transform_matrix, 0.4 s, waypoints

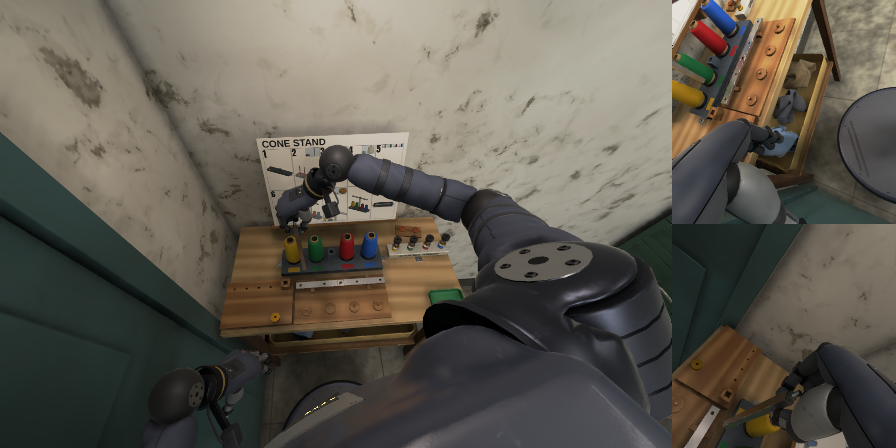R 494 -163 301, 0 0 -100, 47 88 0, 0, tips 15 36 124, 16 59 125, 7 45 63, -10 42 56, -22 41 51. L 267 97 141, -13 25 -96, -34 90 28, 96, tips 15 12 123, 21 -106 124, 4 -106 125, -13 -107 122, -28 -104 102. Base. Head -33 52. Camera 113 -40 823, 52 -33 -79, -54 -84 0
right matrix: -0.881 0.473 0.003 0.494 0.473 0.881 0.004 -0.163 0.000 0.005 -1.000 0.301; gripper: 0.000; thumb: 0.015 0.036 0.124; index: 0.016 0.059 0.125; middle: 0.007 0.045 0.063; ring: -0.010 0.042 0.056; little: -0.022 0.041 0.051
left matrix: -0.933 -0.337 -0.127 0.267 -0.359 0.899 0.250 0.097 0.030 0.279 -0.960 0.141; gripper: 0.096; thumb: 0.015 0.012 0.123; index: 0.021 -0.106 0.124; middle: 0.004 -0.106 0.125; ring: -0.013 -0.107 0.122; little: -0.028 -0.104 0.102
base: 0.000 0.000 0.000
head: -0.569 0.909

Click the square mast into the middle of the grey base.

right matrix: -0.881 0.473 0.000 0.504 0.473 0.881 0.004 -0.237 0.002 0.003 -1.000 0.294; thumb: 0.017 0.046 0.121; index: 0.018 0.049 0.121; ring: -0.010 0.043 0.055; little: -0.021 0.041 0.051
head: -0.566 0.910
